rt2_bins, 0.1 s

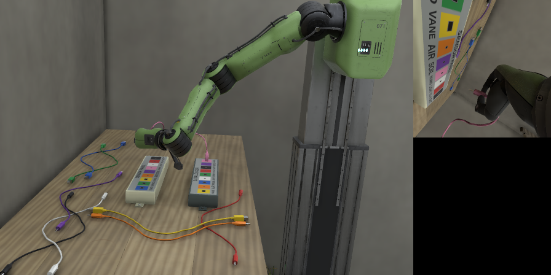R 22 -673 153, -100 2 -10, -1 -100 -8, 2, tips 19 34 107, 19 56 107, 7 45 62, -10 43 56. Base. Camera 1391 -545 543, -96 5 -27, 4 100 4

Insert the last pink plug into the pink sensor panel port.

0 128 129 122 126 121 130 255 128 128 128 128 128 128 128 128 128 128 128 128 128 128 128
